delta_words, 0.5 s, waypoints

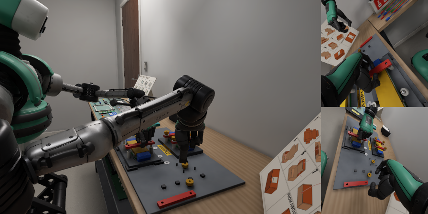R 61 254 479, 1 100 1, 9 -1 100, 16, tips 18 25 106, 17 69 107, 6 44 75, -10 40 66, -21 39 60. L -77 334 720, -1 100 -1, -40 0 92, 7, tips 18 -31 107, 18 -62 108, 6 -45 62, -10 -42 56, -22 -42 51. Base. Camera 400, 0 23 97, 100 -1 0

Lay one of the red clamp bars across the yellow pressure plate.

R right 0 tipaway 0 open 1t500500500i500500500m500500500r500501499l500500500 L right 1 down 12 tipaway 0 close 7t500496498i501506497m500501501r500500500l500500500 B500500500
